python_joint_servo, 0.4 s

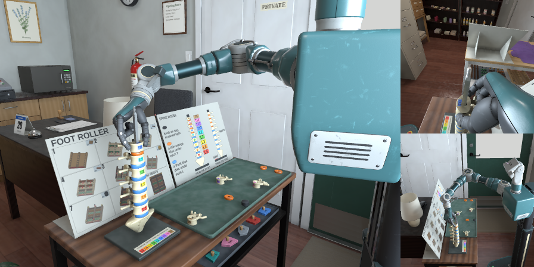R joints 100 51 -109 92 140 -54 -27, 512 -92 289, -41 28 -87, 55 84 1, 19, tips 17 23 124, 16 71 125, 6 45 62, -10 43 56, -22 42 51. Torso joints 742. Base. Camera 105 553 522, 31 -91 -27, -95 -33 -1
arm.servo_j([1.741, 0.895, -1.907, 1.597, 2.445, -0.944, -0.473])
arm.gripper.move(0.019)
arm.move_thumb(0.017, 0.023, 0.124)
arm.move_index(0.016, 0.071, 0.125)
arm.move_middle(0.006, 0.045, 0.062)
arm.move_ring(-0.010, 0.043, 0.056)
arm.move_little(-0.022, 0.042, 0.051)
torso.move(0.742)
base.move(0.000, 0.000, 0.000)

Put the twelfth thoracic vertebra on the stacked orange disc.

arm.servo_j([1.743, 0.895, -1.907, 1.594, 2.445, -0.945, -0.473])
arm.gripper.move(0.053)
arm.move_thumb(0.015, -0.003, 0.125)
arm.move_index(0.015, 0.100, 0.125)
arm.move_middle(0.006, 0.044, 0.069)
arm.move_ring(-0.010, 0.042, 0.061)
arm.move_little(-0.021, 0.040, 0.054)
